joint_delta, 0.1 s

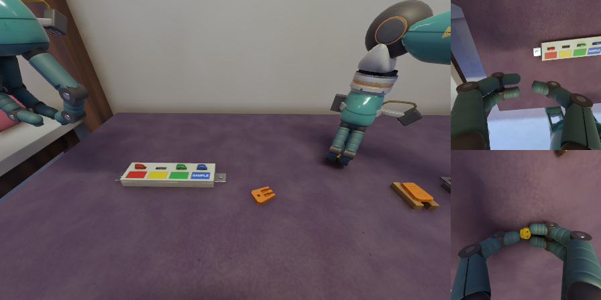R joints 57 49 -47 84 -112 91 74, 503 -253 2, -3 1 -100, -82 57 3, 13, tips 0 -17 130, 12 13 131, -12 13 131. L joints 76 71 -64 115 -91 87 -40, 415 240 132, -1 0 -100, -18 -98 0, 16, tips 0 17 130, 12 -16 130, -12 -16 130. Torso joints 476. Base. Head 0 36. Camera 195 0 244, 81 0 -59, 0 -100 0

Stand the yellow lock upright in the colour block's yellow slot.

R500500500500500500500511t500496500i500507500m500507500 L500500500500500500500501t500499500i500500500m500501500 B500500500 E500499
